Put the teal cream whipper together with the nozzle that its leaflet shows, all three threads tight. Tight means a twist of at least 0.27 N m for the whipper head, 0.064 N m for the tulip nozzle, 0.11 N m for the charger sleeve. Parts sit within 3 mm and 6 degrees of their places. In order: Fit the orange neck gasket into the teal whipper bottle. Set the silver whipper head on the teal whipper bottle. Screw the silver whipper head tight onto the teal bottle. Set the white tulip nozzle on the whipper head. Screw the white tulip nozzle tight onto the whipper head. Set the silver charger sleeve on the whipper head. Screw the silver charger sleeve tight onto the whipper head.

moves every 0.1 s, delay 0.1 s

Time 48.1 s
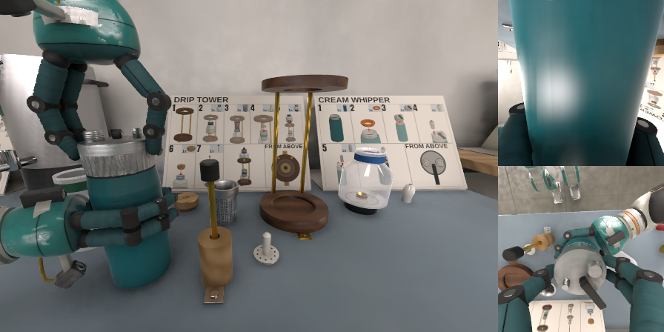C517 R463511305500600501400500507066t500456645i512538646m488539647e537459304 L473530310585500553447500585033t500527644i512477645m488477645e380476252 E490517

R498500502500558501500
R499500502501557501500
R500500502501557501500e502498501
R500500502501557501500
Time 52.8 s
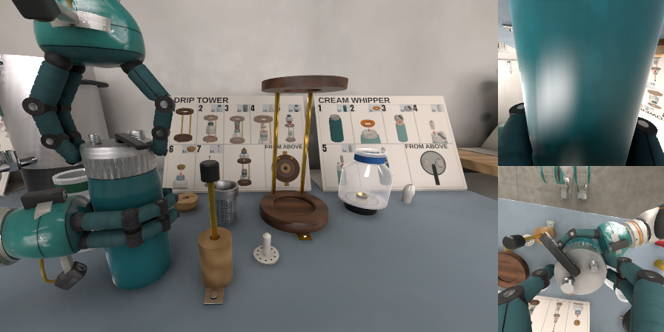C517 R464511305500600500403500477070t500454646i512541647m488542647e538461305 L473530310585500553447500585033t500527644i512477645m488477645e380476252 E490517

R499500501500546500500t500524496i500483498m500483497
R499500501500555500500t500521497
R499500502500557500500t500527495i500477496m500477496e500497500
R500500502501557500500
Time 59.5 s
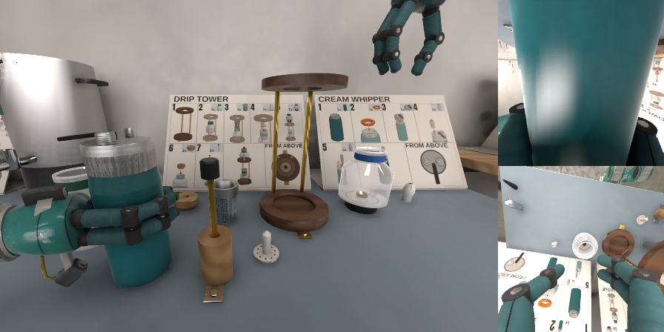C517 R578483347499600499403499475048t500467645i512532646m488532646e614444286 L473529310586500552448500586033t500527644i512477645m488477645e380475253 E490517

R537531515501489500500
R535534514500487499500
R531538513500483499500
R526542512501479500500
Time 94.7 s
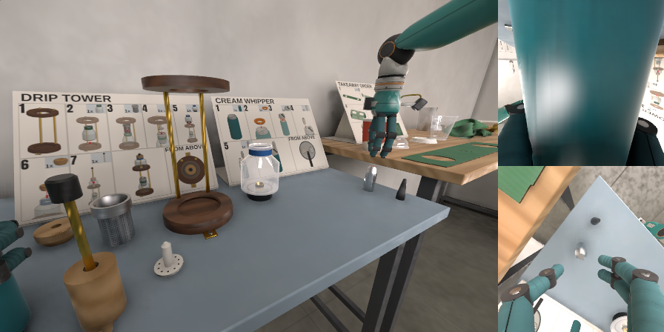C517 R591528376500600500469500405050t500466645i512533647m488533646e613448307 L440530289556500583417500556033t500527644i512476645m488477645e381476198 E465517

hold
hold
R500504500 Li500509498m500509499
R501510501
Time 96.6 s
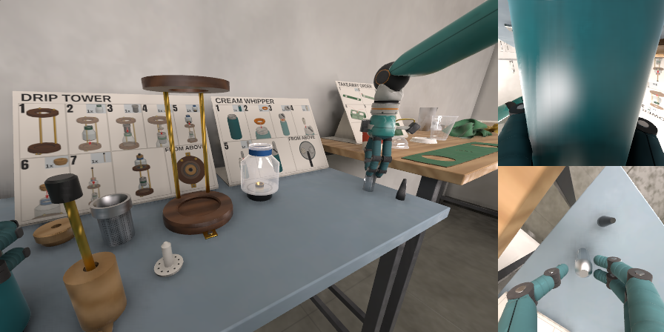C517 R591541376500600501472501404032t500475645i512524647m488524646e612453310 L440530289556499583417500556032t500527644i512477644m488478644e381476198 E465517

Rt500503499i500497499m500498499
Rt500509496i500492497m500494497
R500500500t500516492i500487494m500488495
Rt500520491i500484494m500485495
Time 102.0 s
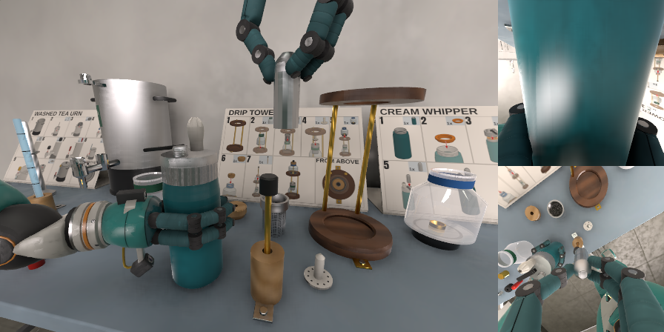C514 R509487303501600500578499438016t500483645i512518646m488516646e583445289 L493532315595499531469500595033t500527644i512476645m488477645e390477280 E503514

R451497509500491501500
R454498508501491501500e455496502
R463500506501493501500e464495499
R472502504501495500500
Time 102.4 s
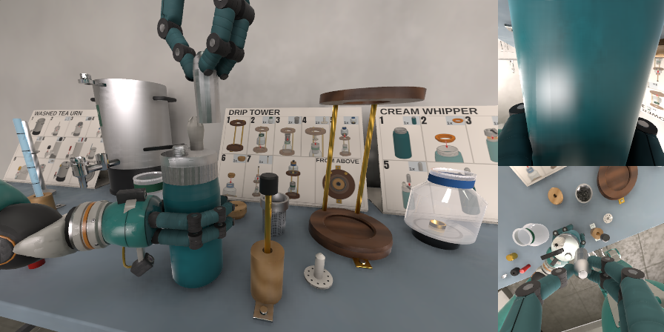C514 R488486307501600499586499449016t500483645i512518646m488516646e561444292 L493531315595499531469500595033t500527644i512476645m488477645e390477280 E503514

R481503503500496500500
R488505503500498501500
R494503502
hold
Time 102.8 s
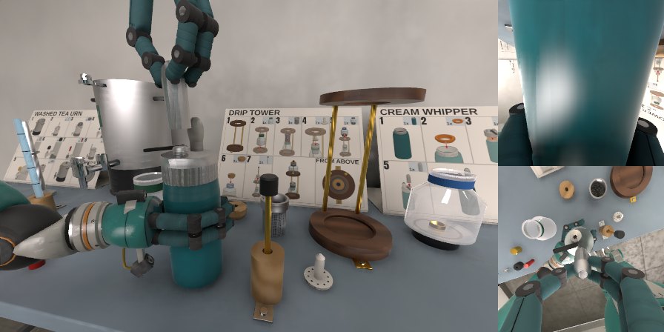C514 R481488308500600500588499453016t500483645i512518646m488516646e551445291 L493532315595499531469500595033t500527644i512477645m488477645e390477280 E503514

hold
hold
R500501500
R500502499
R501503498
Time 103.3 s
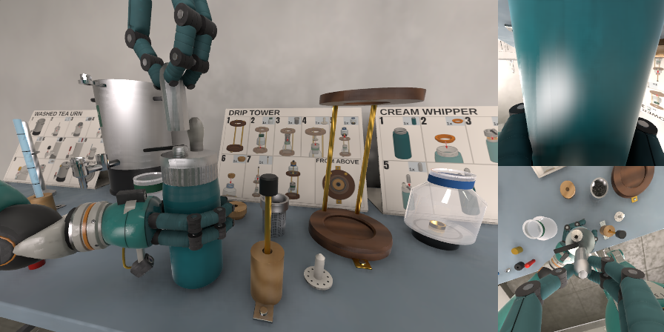C514 R481488308500600500588500453016t500483645i512518646m488516646e551445291 L493532315595499531469500595033t500527644i512476645m488477645e390477280 E503514

R501504498
R501505498
R501505498
R500505499
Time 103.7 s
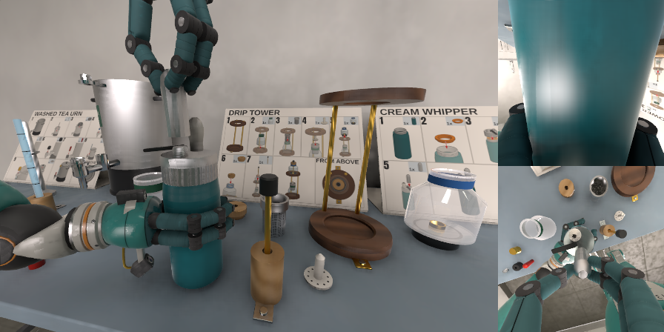C514 R481490307500600500588500453016t500483645i512518646m488516646e552446292 L493532315595499531469500595033t500527644i512476645m488477645e390477280 E503514

R500505500
R500505499
R500505499
R500505500
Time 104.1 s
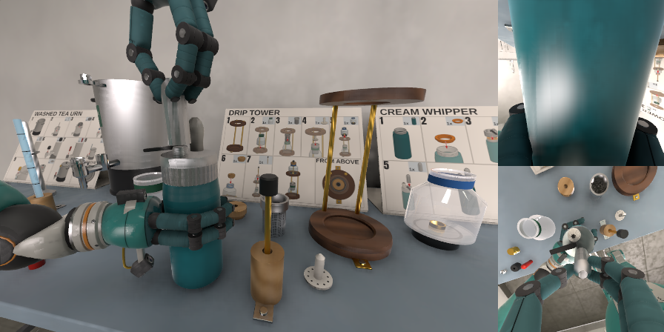C514 R481493307500600500588500453016t500483645i512518646m488516646e552447292 L493532315595500531469500595033t500527644i512477645m488477645e390477280 E503514

R500505500
R500505500
R500505500
R500505500
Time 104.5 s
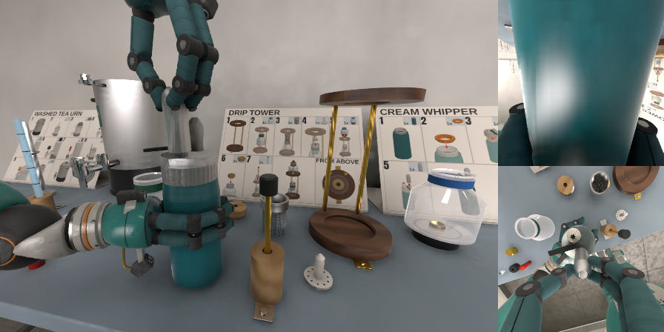C514 R481495307500600500588500453016t500483645i512518646m488516646e553449293 L493532315595499531469500595033t500527644i512476645m488477645e390477280 E503514

R500500500 L500500500500500500500
hold
hold
hold
hold
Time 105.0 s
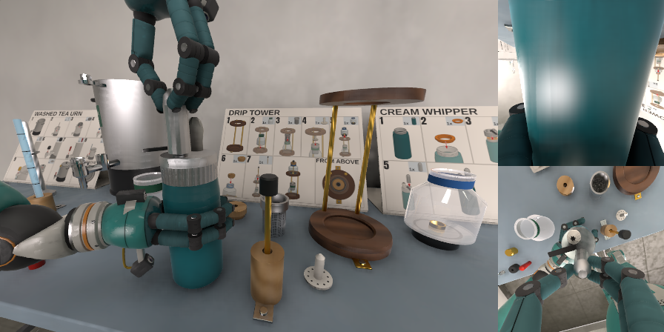C514 R481495307500600500588500453016t500483645i512517646m488515646e553449293 L493532315595499530470499595033t500527644i512477645m488477645e390477280 E503514

hold
Rt500517493i500484494m500489496
R500500500500513500500t500512495i500488495m500492497
R500500500501531500500
R500501500501541500500
R500501500500543500500
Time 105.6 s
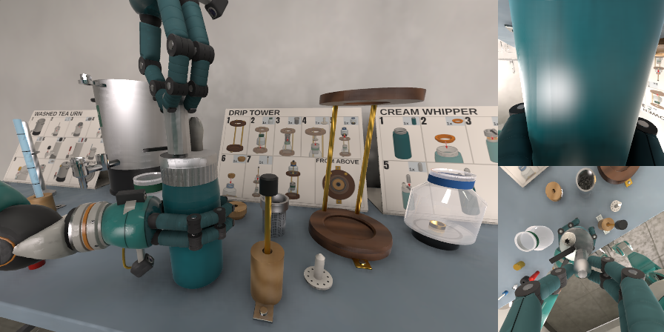C514 R481495307500600500570500428017t500483645i512517646m488516645e553449293 L493532315595499530470499595033t500527644i512477645m488477645e390477280 E503514

R500500500500543500500t500513494i500487495
R499500500501543500500t500516494i500486495m500490497
R499501500501544500500t500517493i500485494
R500501500500544500500t500518492i500484494m500489496
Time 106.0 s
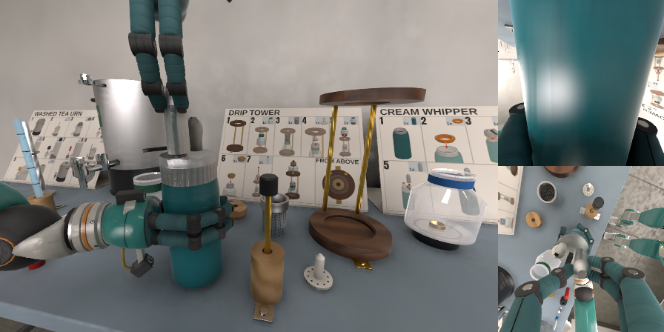C514 R481495307500600500511500401017t500482645i512517646m488515645e553448292 L493532315595499530470499595033t500527644i512477645m488477645e390477280 E503514

R501501500500543500500t500519492m500488496
R500501500500543500500
R500500500500544500500
R500500500501544500500
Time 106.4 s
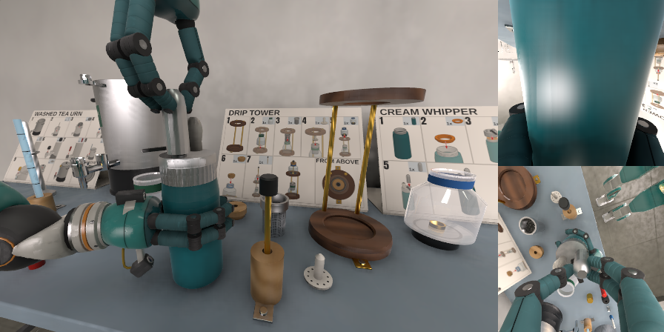C514 R481495307500600500447500415016t500483645i512517646m488515645e553447292 L493532315595499530470499595033t500527644i512477645m488477645e390477280 E503514

R500501500501543500500
R500500499500543501500
R500500499500544501500
R500501500500544500500
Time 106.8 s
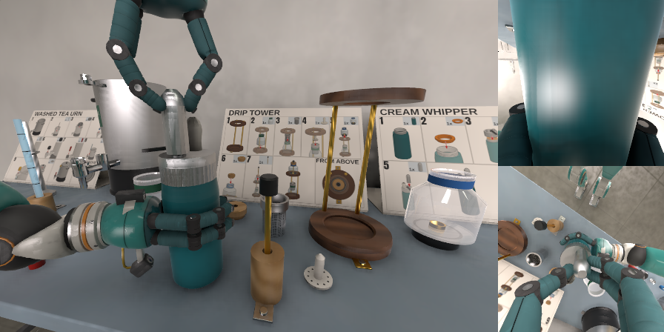C514 R481495307500600500406500466016t500483645i512517646m488515645e554446292 L493532315595499530470499595033t500527644i512477645m488477645e390477280 E503514

R500501500500543500500
R500501499500543500500 Lm500509499
R500501499500543500500
R499501500500544500500
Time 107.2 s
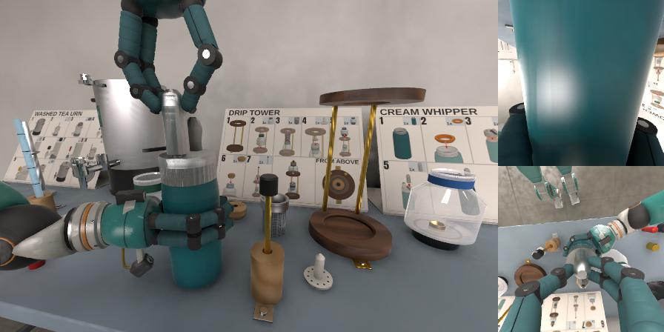C514 R482495307500600500405500531016t500483645i512517646m488515645e554444292 L493532315595499530470499595033t500527644i512477645m488477645e390477280 E503514

R499501500500544500500
R500500499501543500500
R500500499501543500500
R499501500500544501500t500518492m500489496
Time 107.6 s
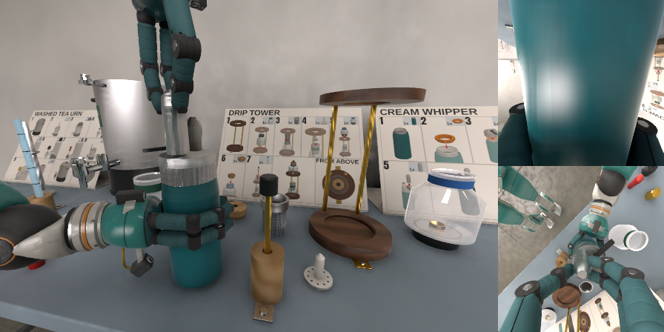C514 R482495307500600500445500583016t500483645i512517646m488515645e554442291 L493532315595499530470500595033t500527644i512476645m488477645e390477280 E503514

R499500500500544501500
R500500500500543500500t500519492i500484493
R500501500500543500500
R499500500501544500500t500517492
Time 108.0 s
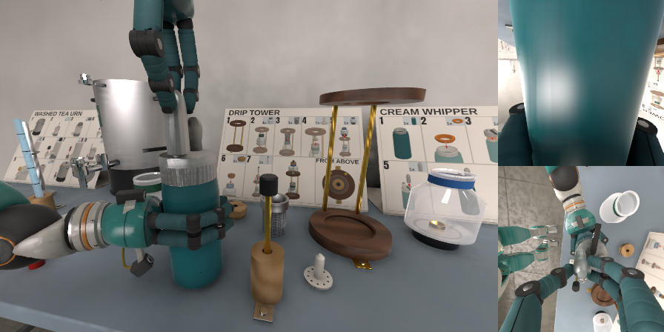C514 R482495307500600500508500600016t500483645i512517646m488515645e554441290 L493532315595499530470500595033t500527644i512476645m488477645e390477280 E503514

R499500500501544500500t500513495i500488496m500493498
R499501500500543501500t500516494i500486495m500491497
R500501500500543501500t500515494
R500501500500544500500i500486495m500491497
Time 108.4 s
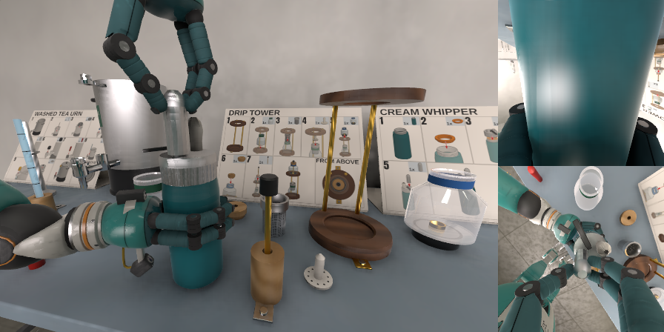C514 R481495307500600500568500574017t500483645i512517646m488516646e554438290 L493532315595499530470500595033t500527644i512476645m488477645e390477280 E503514

R499500500500544500500t500517493i500485494m500490497
R499500500501539500500t500519492i500483493m500488496
R500500500501523500500
hold
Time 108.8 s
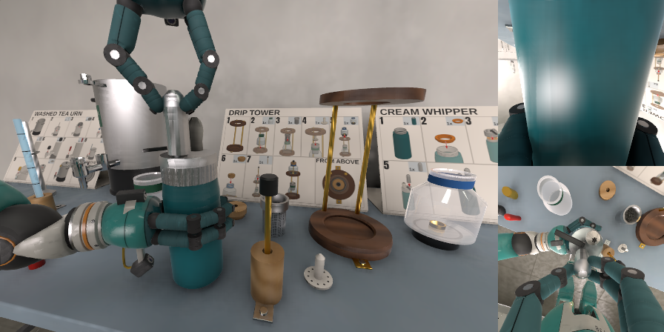C514 R481495307500600500597500522016t500483645i512517646m488516646e553436289 L493532315595499530470500595033t500527644i512476645m488477645e390477280 E503514

hold
Rt500517492i500484493
Rt500508497i500492497m500494498
R500501500500499500500t500499500i500501500m500501500
Rt500498500i500502500m500502500
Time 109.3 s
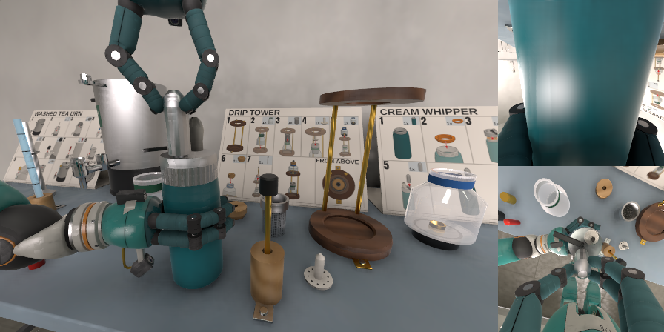C514 R481495307500600500598500520017t500482645i512518646m488516646e553436288 L493532315595499530470500595033t500527644i512476645m488477645e390477280 E503514

R500501500500495500500t500498500i500503500m500503500
R500501500500475500500t500497500i500503500m500504500e500502501
R500500500499454500500t500495500i500505500m500506500
R500500500499445500500t500495500m500506500
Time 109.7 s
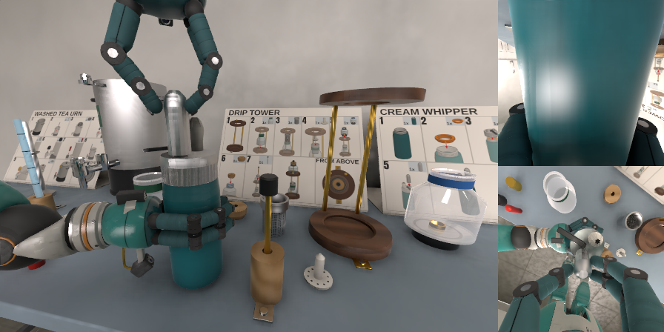C514 R481495307500600500589500546024t500479645i512522647m488520646e553436289 L493532315595499530470500595033t500527644i512476645m488477645e390477280 E503514

R500500500499444500500i500502500m500504501e500508503
R500500500500444500500
R501500500500443500500
R501500500499443500500
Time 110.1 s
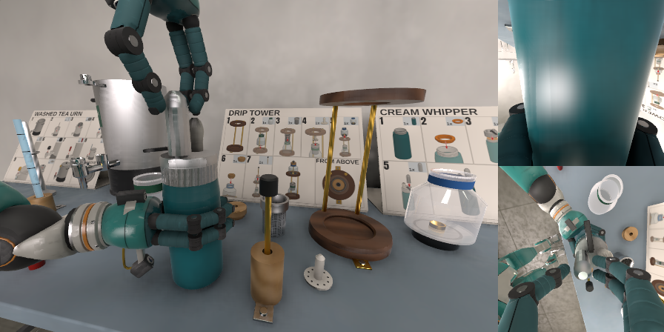C514 R481496307500600500524500597032t500475645i512524647m488525647e554440290 L493532315595499530470500595033t500527644i512476645m488477645e390477280 E503514

R500500501499443500500e499506502
R499500501500443500500
R500500500500444500500
R500500500500444499500
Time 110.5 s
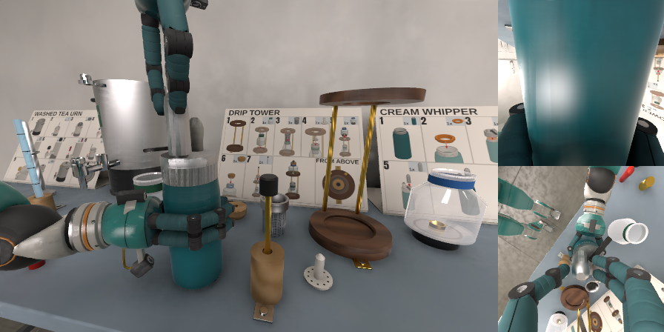C514 R481495307500600500441500581032t500475645i512524647m488525647e554444291 L493532315595499530470500595033t500527644i512476645m488477645e390477280 E503514

R500500500500443499500e499505501
R500500501499443500500
R500500501499444500500
R500501500500444500500
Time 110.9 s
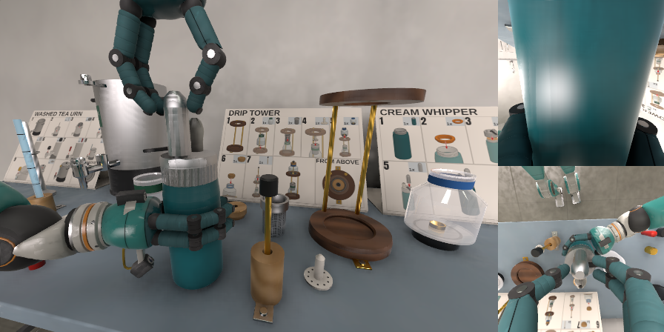C514 R481495307500600500400500507032t500475645i512524647m488525647e553447292 L493532315595499530470500595033t500527644i512476645m488477645e390477280 E503514

R499500500500443500500e498503501
R499500500499443499500
R499500499500444499500
R500500500500444500500
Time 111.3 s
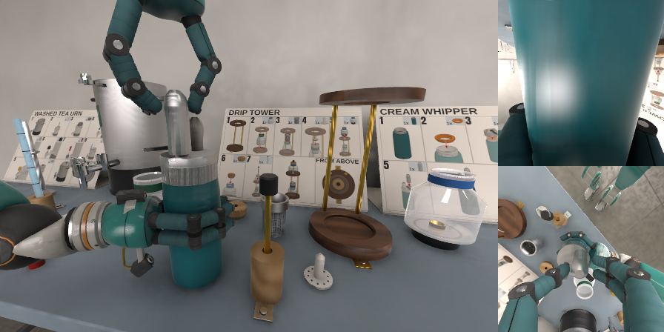C514 R481495307500600500430500429032t500475645i512524647m488525647e553450293 L493532315595499530470500595033t500527644i512476645m488477645e390477280 E503514

R500500500499443500500e500502500
R500500499499443500500e500496499
R499499499500444500500e502491498
R500500500500444500500
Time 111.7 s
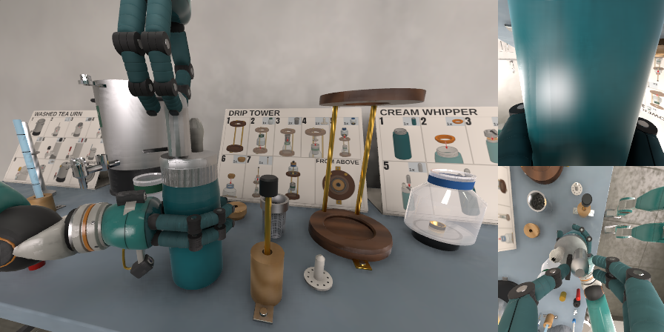C514 R481496307500600500508500400032t500475645i512524647m488525647e553451293 L493532315595499530470500595033t500527644i512476645m488477645e390477280 E503514

R500500500500443499500
R500500500500443500500e499504501
R500501500499448500500
R500500499500468500500
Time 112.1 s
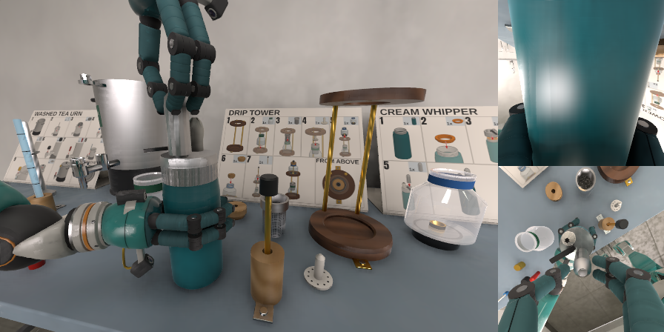C514 R481495307500600500581500441032t500475645i512524647m488525647e552451293 L493532315595499530470500595033t500527644i512476645m488477645e390477280 E503514

R500500499500489500500
R500500500500498500500
hold
R500500500t500503501i500496500m500495500
Rt500511501i500488500m500488500
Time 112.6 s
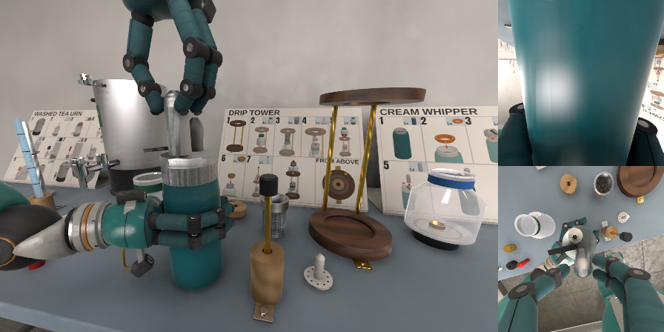C514 R481496307500600500591500458032t500475645i512524647m488525647e552452293 L493532315595499530470500595033t500527644i512476645m488477645e390477280 E503514

R500500500500501500500t500511500m500488500
R500500500500502500500t500504499i500497499m500497499
Rt500508495i500492496m500495497
R500500500500501500500t500514492i500488494m500492495
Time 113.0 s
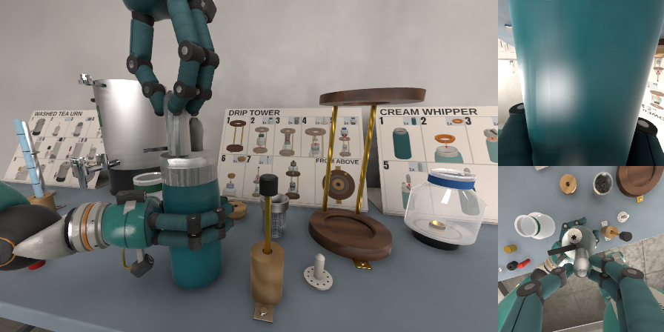C514 R481495307500600500590500456019t500481646i512519648m488516647e552452293 L493532315595499530470500595033t500527644i512476645m488477645e390477280 E503514

R500500500500505500500t500511495i500490496m500494497
R500499500500525500500t500514495i500487496m500492498
R500499500501546500500m500492498e500494499
R500499500501554500500
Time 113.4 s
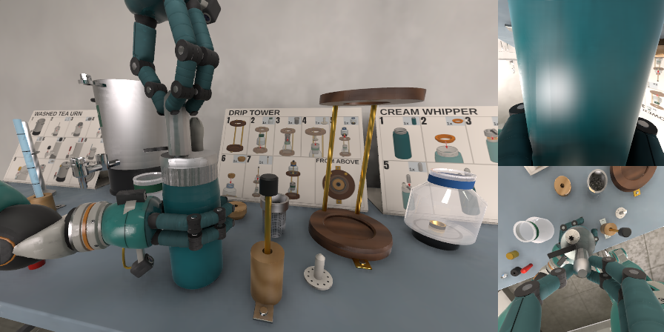C514 R481496307500600500581500441017t500482644i512519646m488515645e552452293 L493532315595499530470500595033t500527644i512476645m488477645e390477280 E503514

R500499500500556500500t500514494i500486495m500492497
R500500501500557501500t500517493i500484495m500490497e501493499
R500500501501557501500t500519492i500483494m500489496
R501499500501556500500t500520491i500482494m500489496
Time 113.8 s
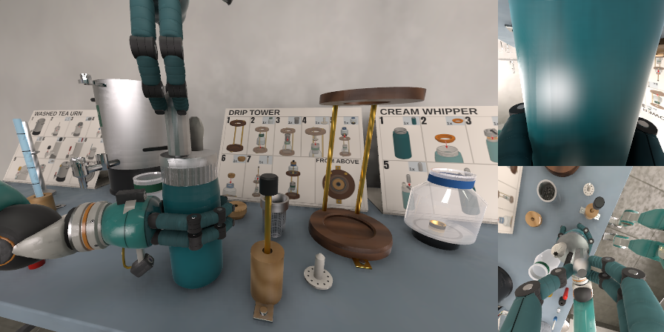C514 R481495307500600500510500400017t500482645i512518646m488514646e553449293 L493531315595499531469499595033t500527644i512476645m488477645e390477280 E503514

R500500499500556500500
R500500499500557500500i500483493e501493498
R500500500500557500500
R500500500501556500500
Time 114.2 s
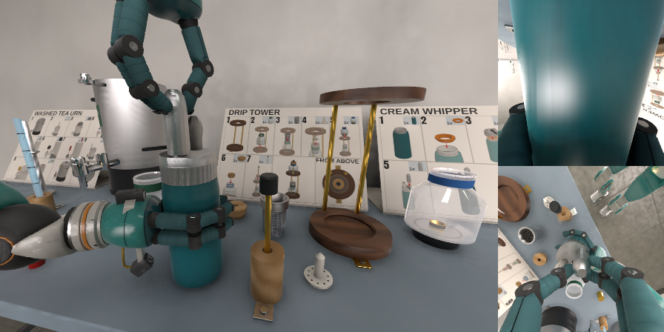C514 R481495307500600500431500428016t500482645i512518647m488513646e553447292 L493531315595499531469499595033t500527644i512476645m488477645e390477279 E503514

R501500499501556500500e503490497
R501500499500557501500
R500500499500557501500
R500500499500556500500
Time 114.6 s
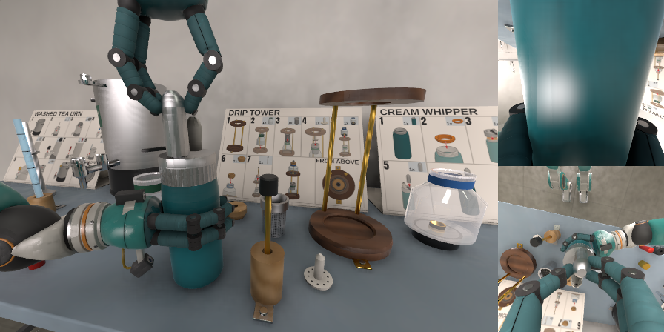C514 R482496307500600500400500506016t500482645i512518646m488513646e554443291 L493532315595499531469499595033t500527644i512476645m488477645e390477279 E503514

R499500499500556500500e499488496
R499500499501557500500
R500500499501557500500
R500500499500556500500
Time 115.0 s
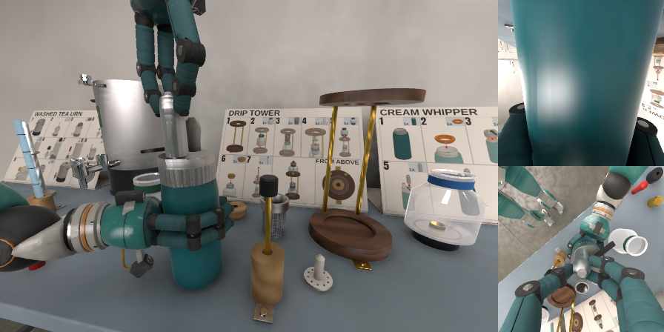C514 R481496307500600500439500580016t500482645i512518646m488513646e554439290 L493532315595499531469499595033t500527644i512476645m488477645e390477279 E503514

R499500499500556500500e498490496
R499500500501556500500
R499500500501557500500
R499500500501557501500e499489496
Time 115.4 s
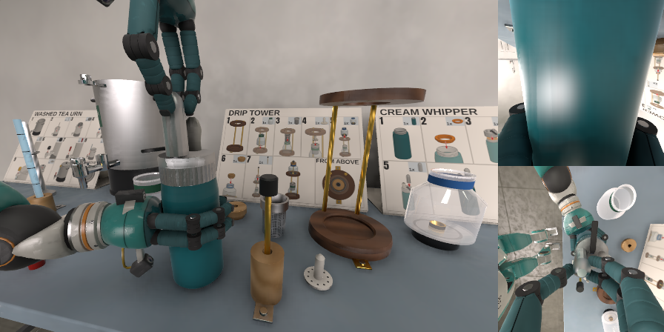C514 R481496307501600500520500598016t500483645i512518646m488513646e553435288 L493532315595499530470500595033t500527644i512476645m488477645e390477280 E503514

R500500500501556501500
R500500500500556500500e498487493
R499500500500553500500
R499500500501533500500
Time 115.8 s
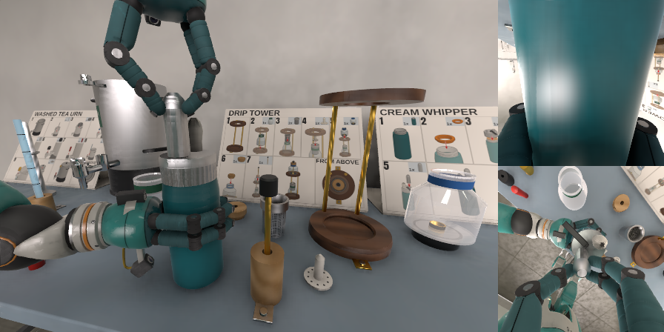C514 R481496307500600500588500548016t500483645i512518646m488513646e552430286 L493532315595499530470500595033t500527644i512476645m488477645e390477280 E503514

R500500501500511500500
Rt500517493i500484494m500492497
R500500500500500500500t500514494i500487495m500495498
hold
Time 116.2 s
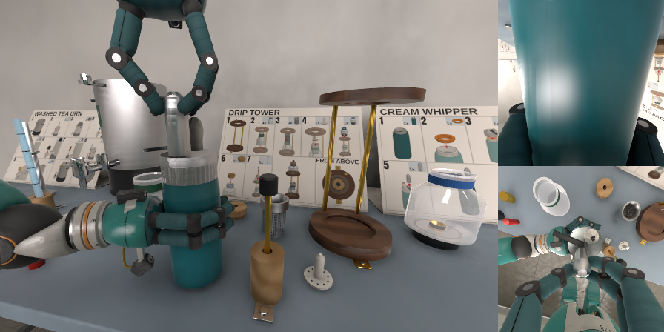C514 R481496307500600500598500521016t500483645i512518646m488514646e552429285 L493532315595499530470500595033t500527644i512476645m488477645e390477280 E503514

Ri500486495
Rt500510496i500489496m500495498
Rt500503499i500496499m500498500
R500500500500499500500t500499500i500501500m500501500 Li500509498m500510498
Rt500498500i500502500m500502500
R500500500500495500500t500497500i500503500m500503500
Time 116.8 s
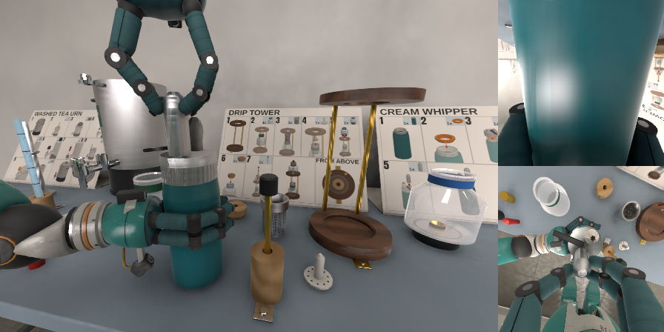C514 R481496307500600500598500521019t500481645i512519647m488515646e552429285 L493532315595499530470500595033t500527644i512477645m488477645e390477280 E503514

R500500500500475500500t500496500i500504500m500504500
R500500500500455500500t500495500i500505500m500508500e502509505
R500500501499446500500i500502500m500509500
R500500501499444500500i500501500e503510505
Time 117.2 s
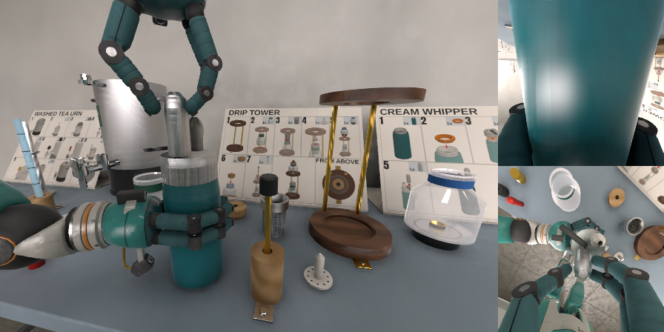C514 R481496307500600500584500555027t500477645i512524647m488520646e552431286 L493532315595499530470500595032t500527644i512478644m488478644e390477280 E503514

R500501500499444500500m500502501
R501500500500445500500
R500500500500445500500t500499500e503510504
R500500500499444500500m500499500
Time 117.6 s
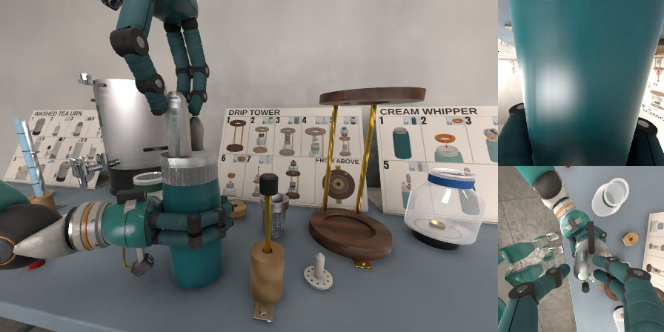C514 R481496307500600500514500599033t500475645i512525647m488526647e554436289 L493532315595499530470500595032t500527644i512478644m488478644e390477280 E503514

R500500500499444500500
R500501501500445499500e500509503
R500500500500444499500
R499500500499444500500e499506502
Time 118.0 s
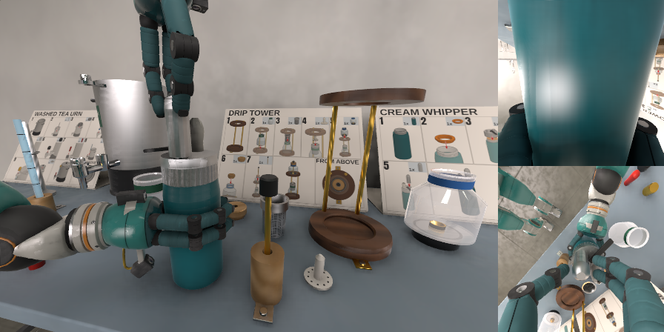C514 R482496307500600500435500576033t500474645i512525647m488525647e554441290 L493532315595499530470500595032t500527644i512478644m488478644e390477280 E503514

R500500500499445500500
R500499500500445500500
R499500500500444500500
R499500500500444499500e499505501
